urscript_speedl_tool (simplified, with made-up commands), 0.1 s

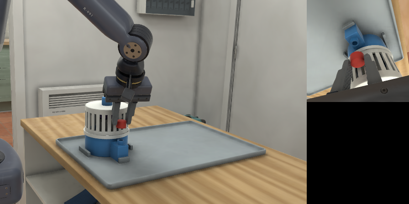R -71 251 938, -15 91 40, -94 -1 -34, 26. Base. Camera 369, 1 21 98, 100 -4 0

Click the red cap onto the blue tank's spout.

speedl(in_tool([0.004, -0.006, 0.009, 0.00, 0.00, 0.00]), a=5)
rq_move(254)
set_base([0.000, 0.000, 0.00])
